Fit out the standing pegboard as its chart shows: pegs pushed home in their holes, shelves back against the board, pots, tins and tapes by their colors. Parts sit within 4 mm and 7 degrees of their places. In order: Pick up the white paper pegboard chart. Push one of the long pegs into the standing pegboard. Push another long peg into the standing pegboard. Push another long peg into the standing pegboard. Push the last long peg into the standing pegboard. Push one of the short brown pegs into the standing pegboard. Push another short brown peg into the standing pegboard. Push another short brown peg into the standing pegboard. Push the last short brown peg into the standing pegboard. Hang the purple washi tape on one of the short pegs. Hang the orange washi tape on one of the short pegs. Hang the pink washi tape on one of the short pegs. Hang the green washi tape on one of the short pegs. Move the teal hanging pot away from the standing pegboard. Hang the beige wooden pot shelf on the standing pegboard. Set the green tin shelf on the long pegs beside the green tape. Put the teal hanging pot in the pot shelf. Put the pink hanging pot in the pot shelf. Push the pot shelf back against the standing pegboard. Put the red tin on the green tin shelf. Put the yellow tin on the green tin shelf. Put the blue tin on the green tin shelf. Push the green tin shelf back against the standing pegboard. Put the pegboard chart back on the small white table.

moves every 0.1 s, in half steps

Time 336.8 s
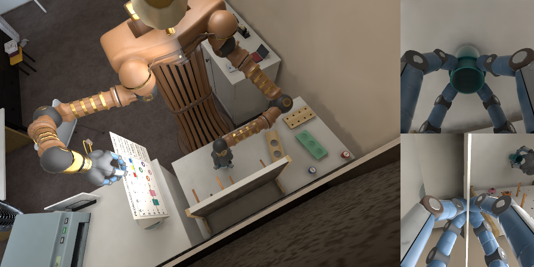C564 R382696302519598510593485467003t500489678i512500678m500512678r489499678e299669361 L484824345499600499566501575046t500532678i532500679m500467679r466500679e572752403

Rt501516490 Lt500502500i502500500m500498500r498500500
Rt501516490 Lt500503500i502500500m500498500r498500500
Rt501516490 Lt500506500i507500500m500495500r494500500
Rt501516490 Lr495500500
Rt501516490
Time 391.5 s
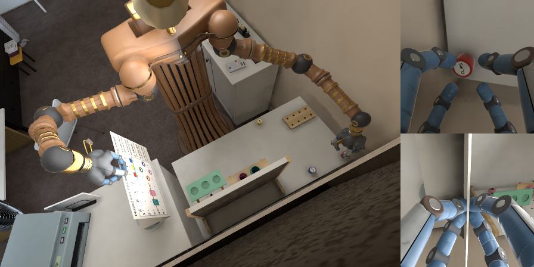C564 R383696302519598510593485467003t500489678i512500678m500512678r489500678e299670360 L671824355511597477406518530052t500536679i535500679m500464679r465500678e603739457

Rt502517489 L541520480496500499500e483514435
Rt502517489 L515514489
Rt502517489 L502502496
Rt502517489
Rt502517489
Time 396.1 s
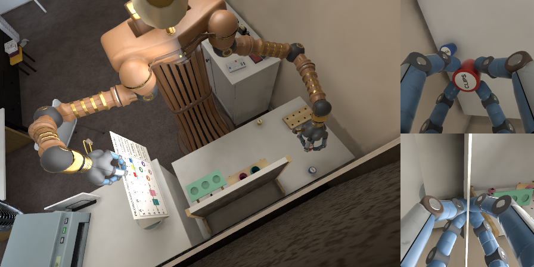C564 R382696302519598510593485467003t500489678i512500678m500512678r489500678e299670360 L610801356500593464423523559037t500528679i527500679m500471679r471500678e600746485

Rt502517489 L401454490497528503500e506488490
Rt502517489 L400454486497528503500e507490481
Rt502517489 L402454482497528501500e509488473
Rt502517489 L404454481497530501500e510484465
Rt502517489 L403454478497532501500e511482457
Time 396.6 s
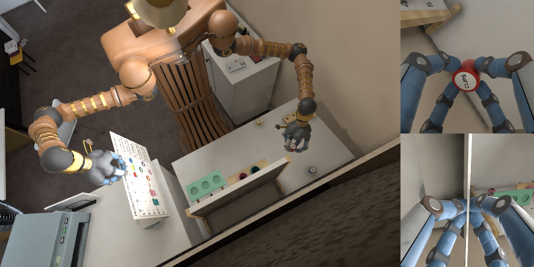C564 R382696302519598510593485467003t500489678i512500678m500512678r489500678e299670360 L583789352491592463440525576037t500528679i527500679m500471679r471500678e602742480

Rt502517489 L404456476497532501500e510482448
Rt502517489 L405456473498530499500e510476437
Rt502517489 L406454471498530499500
Rt502517489 L405454468498532499500
Rt502517489 L406456466499532497500
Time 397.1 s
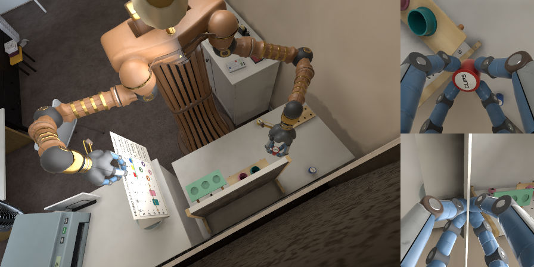C564 R382696302519598510593485467003t500489678i512500678m500512678r489500678e299670360 L556777344482592466465526590037t500528679i527501679m500471679r471500678e605736464

Rt502517489 L409456463499532497500e498466409
Rt502517489 L410458461501532498500m500509496r508499496e495460405
Rt502517489 L410458461502532496500e489460400
Rt502517489 L409458459500532496500e481464397
Rt502517489 L410458457500532496500e475462397
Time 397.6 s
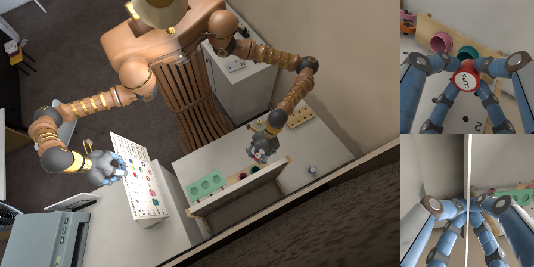C564 R382696302519598510593485467003t500489678i512500678m500512678r489500678e299670360 L530766333476593473495526596037t500528679i527501679m500471679r471500678e602725437

Rt502517489 L410460455502532496500e466462393
Rt502517489 L410464455502532496500e460464397
Rt502517489 L411464453500530496500e450466395
Rt502517489 L411466453500530494500e442466397
Rt502517489 L409468452500530494500e437466401
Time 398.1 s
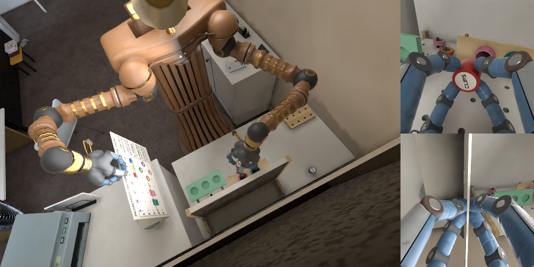C564 R382696302519598510593485467003t500489678i512500678m500512678r489500678e299670360 L505756320474595483525524594037t500528679i527501679m500471679r471500678e590714408

Rt502517489 L410470451500530494500e431462405
Rt502517489 L409476452502526496500e423468408
Rt502517489 L407484452500518496500e423476419
Rt502517489 L421496460499512497500e431488435
Rt502517489 L448510473
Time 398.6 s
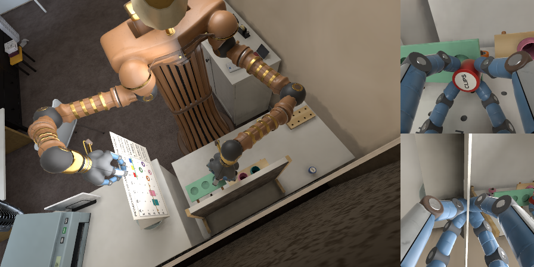C564 R382697302519598510593485467003t500489678i512500678m500512678r489500678e299669360 L481751306476597490546520586037t500528679i527501679m500471679r471500678e570706385

Rt502517489m490480487 L475514488
Rt502517489 L494508500
Rt502517489
Rt502517489
Rt502517489
